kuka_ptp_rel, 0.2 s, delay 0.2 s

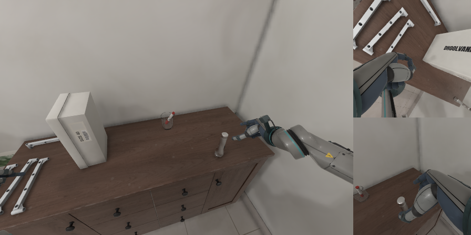R joints 126 69 56 119 53 43 -86, 592 -158 218, 28 65 -70, 91 -41 -1, 57, tips 15 -5 122, 16 99 120, 6 36 87, -9 31 78, -18 32 70. L joints 163 49 -82 74 78 -109 37, 245 622 176, 44 -86 -24, -27 -38 88, 0, tips 33 -78 94, 29 -110 116, 5 -28 74, -8 -26 69, -19 -29 64. Torso joints 757. Camera 133 17 625, 76 16 -63, 21 -98 0

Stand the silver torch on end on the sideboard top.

R: PTP_REL {A1 3.12, A2 -1.08, A3 1.54, A4 -1.93, A5 4.88, A6 3.38, A7 -4.37}
R: GRIP(64.6)
L: PTP_REL {A1 0.00, A2 -0.05, A3 0.01, A4 0.04, A5 0.00, A6 0.01, A7 0.01}
L: GRIP(0.2)
